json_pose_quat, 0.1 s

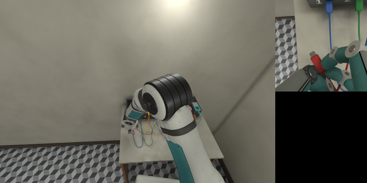R 511 310 114, 35 11 -93, -68 -65 -33, 20, tips 0 28 100, 13 -4 132, 8 10 131, -9 10 131, -12 -4 132. Base. Camera 24 198 922, 72 8 -69, 11 -99 0
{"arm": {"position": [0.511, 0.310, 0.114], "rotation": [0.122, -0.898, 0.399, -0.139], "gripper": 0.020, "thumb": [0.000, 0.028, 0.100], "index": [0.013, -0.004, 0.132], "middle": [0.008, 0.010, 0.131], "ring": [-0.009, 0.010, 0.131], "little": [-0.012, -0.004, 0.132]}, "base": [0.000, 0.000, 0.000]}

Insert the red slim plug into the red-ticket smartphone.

{"arm": {"position": [0.564, 0.312, 0.098], "rotation": [0.135, -0.816, 0.548, -0.129], "gripper": 0.006, "index": [0.007, -0.003, 0.127], "middle": [0.006, 0.009, 0.129], "ring": [-0.006, 0.008, 0.129], "little": [-0.006, -0.002, 0.127]}}
